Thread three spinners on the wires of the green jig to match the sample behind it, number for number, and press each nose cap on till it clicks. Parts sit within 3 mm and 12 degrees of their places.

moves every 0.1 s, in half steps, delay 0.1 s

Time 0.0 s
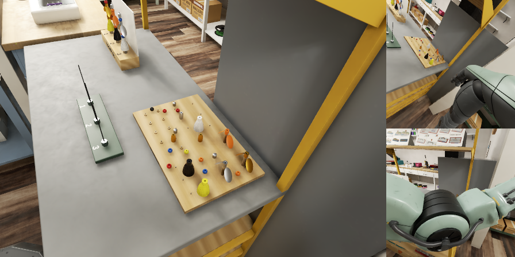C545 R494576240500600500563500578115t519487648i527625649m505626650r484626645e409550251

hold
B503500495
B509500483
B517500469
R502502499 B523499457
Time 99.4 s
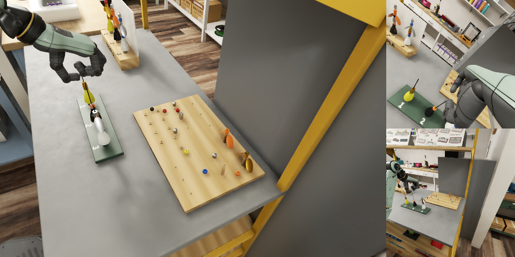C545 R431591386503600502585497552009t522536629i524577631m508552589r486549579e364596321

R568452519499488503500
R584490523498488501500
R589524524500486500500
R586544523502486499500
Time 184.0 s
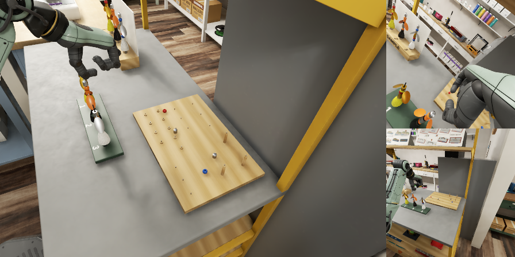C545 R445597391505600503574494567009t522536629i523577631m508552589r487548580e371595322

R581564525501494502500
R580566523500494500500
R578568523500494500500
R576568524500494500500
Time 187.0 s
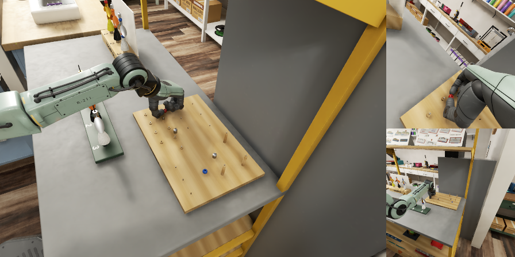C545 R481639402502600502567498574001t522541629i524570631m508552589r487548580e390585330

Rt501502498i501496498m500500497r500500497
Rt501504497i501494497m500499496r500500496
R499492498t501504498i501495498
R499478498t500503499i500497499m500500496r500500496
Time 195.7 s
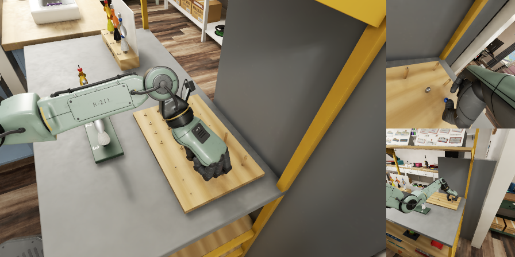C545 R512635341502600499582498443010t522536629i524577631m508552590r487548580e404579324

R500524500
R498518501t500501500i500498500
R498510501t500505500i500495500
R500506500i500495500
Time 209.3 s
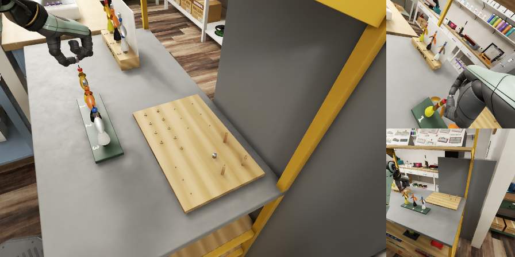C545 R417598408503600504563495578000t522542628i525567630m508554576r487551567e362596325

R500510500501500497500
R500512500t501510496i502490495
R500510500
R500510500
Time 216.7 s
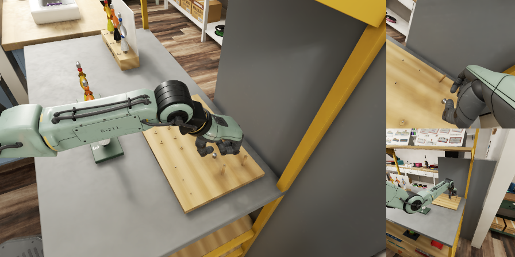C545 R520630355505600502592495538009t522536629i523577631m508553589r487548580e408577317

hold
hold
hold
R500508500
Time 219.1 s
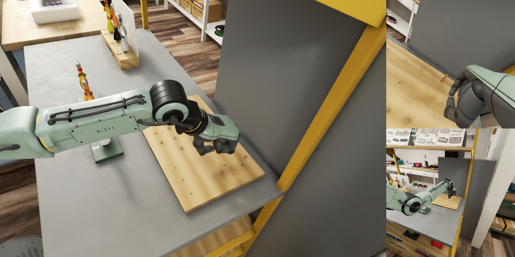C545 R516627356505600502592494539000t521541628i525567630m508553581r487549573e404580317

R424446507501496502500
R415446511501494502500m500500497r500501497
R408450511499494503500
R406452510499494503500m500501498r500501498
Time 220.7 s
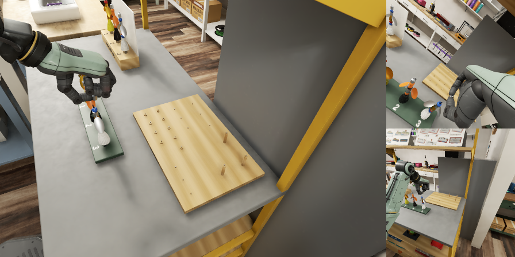C545 R441596363505600503586494551000t522541628i525567630m508554576r486552568e360599310

R494514502
R500506500
hold
hold
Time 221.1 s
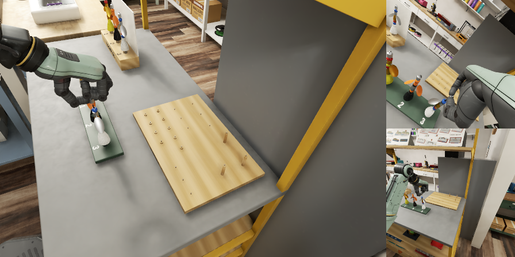C545 R441598363504600503586495551000t522541628i525567630m508554576r486552568e359599310

hold
hold
hold
R501504502t502509496i502493496
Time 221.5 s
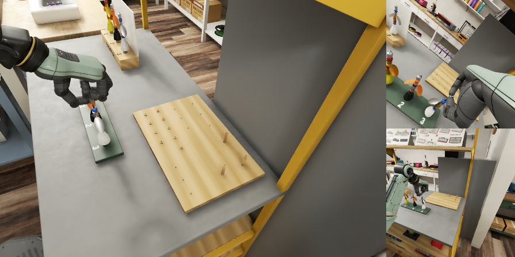C545 R441598363504600503586495551000t522541628i525567630m508554576r486552568e359599310

R499508504502500499500t502510496i502492496
R499510503i502491495
R498510501t502511495
R500512500i501490495
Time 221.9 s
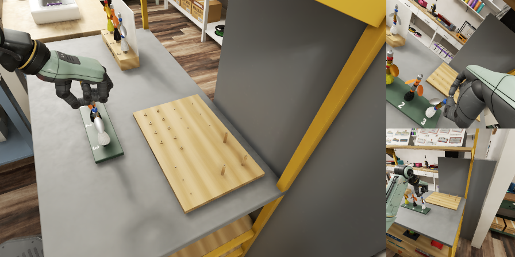C545 R440600363504600504586494551000t522542628i526567630m508554576r486552568e357599309

R500512500
R500508500
R500504500
hold
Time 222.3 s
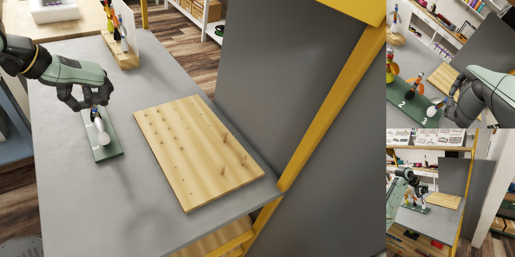C545 R441601363505600504586494551000t522542628i525567631m508554576r486552568e356599308

R500504500
R500508500
R500512500
R500514500
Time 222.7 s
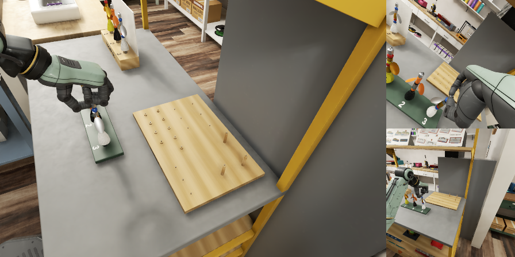C545 R441602363505600504586494551000t522542628i525567630m508554576r486552568e356599308

R501516502
R501516502
hold
hold
R500506500t503510497i501492497
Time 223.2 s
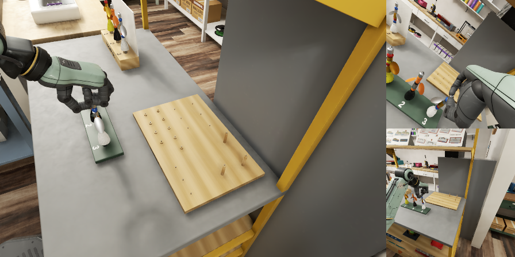C545 R441602363505600504586494551000t522541628i525566630m508554576r486552568e356599308

R500498500t503509497i501493497
R500496500t503508497
R500496500t502508497i501494497
Rt502507497
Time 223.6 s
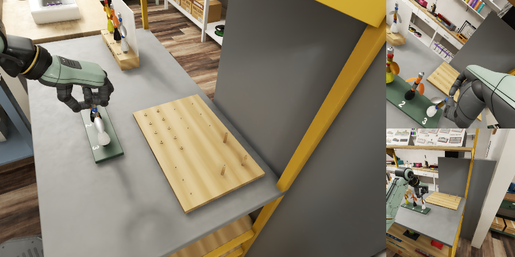C545 R441602363504600504586494551000t523541629i525566631m508554576r486552568e356599308

hold
hold
Ri501495497
R500500500t501505498i501496498
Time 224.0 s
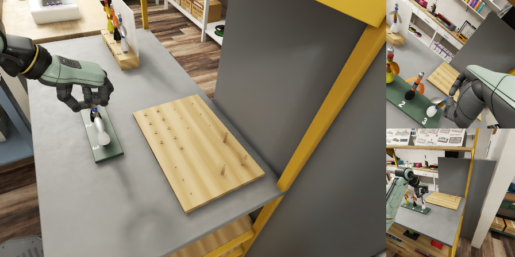C545 R441602363505600504586494551000t523541629i525567631m508554576r486552568e356599308

Rt500502499i500499499
Rt500499500i500501500
hold
Rt500499500i500501500
hold
Rt500497500i499503500
Rt501493499i499509499m500499504r500499503
Rt500494500i499508500m500499507r501497507
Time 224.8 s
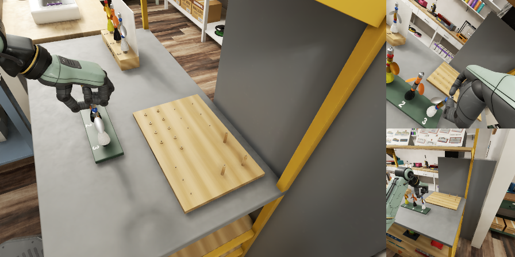C545 R441602363505600504586494551005t522538629i524570631m508554576r486552568e356599308

Rt500498500m500500507r501497508
Rt500502500m500500507r500498508
Rt500503500m500500506
Rm500499505r500500503
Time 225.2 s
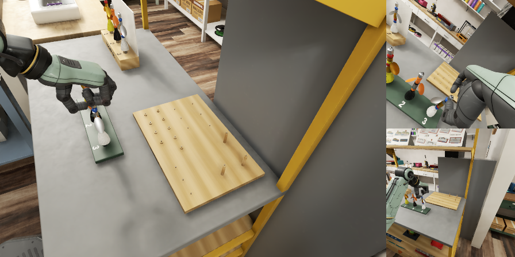C545 R441602363504600504586494551011t522535629i523577631m508553586r486548578e356599308

hold
hold
R500490500r500500501
R500478500m500500501
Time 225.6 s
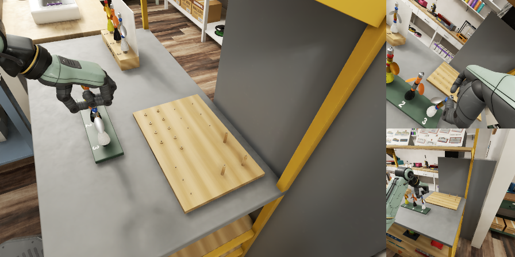C545 R441601363504600504586494551009t523536629i523577631m508552589r487548579e357599308

R500460500
R501444502t500498500i500502500
R499428504500500500500t500494501i500505500
R497418510501500497500t500491500i499508499
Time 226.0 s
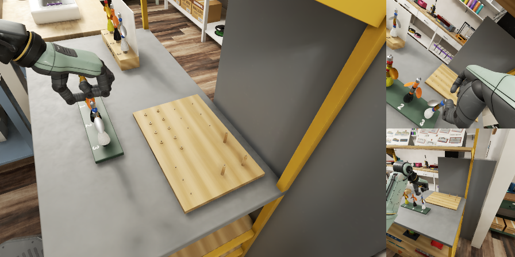C545 R440591364505600504586494551011t522535629i523578631m508552590r486548580e365598313

R492420520504500492500t500491499i499510499
R489432529505500490500t499490504i498511504
R486448532507500489500t498492505i498508505
R488464532507498489500
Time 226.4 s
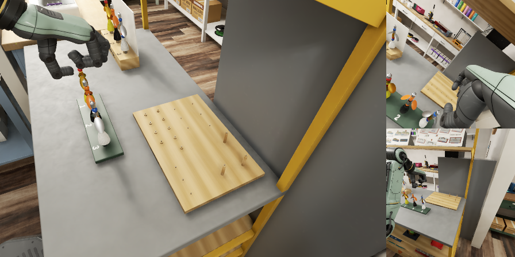C545 R439574369512599508585486551031t521522632i521592634m508552590r486548580e372595320

R491482522505498490500
R494494513t499499501
R498500505501500497500
R501500502t501500500
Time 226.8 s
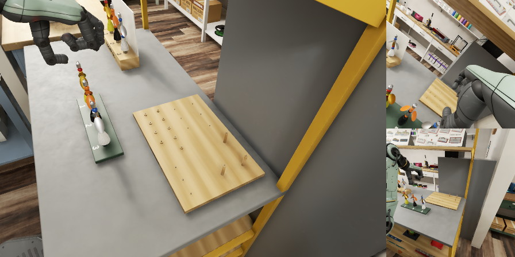C545 R437571373517598510584480551034t520519634i521593635m508552590r486548580e370595321

Rt501500500
hold
hold
hold
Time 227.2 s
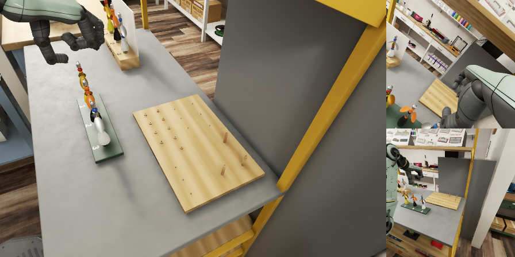C545 R437571373517598510584480551034t521520634i521593635m508552590r486548580e370595321

hold
hold
hold
hold
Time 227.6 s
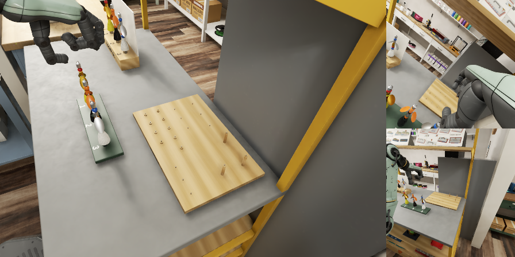C545 R437571373517598510584480551034t521520634i521593635m508552590r486548580e370595321

hold
hold
hold
hold
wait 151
done
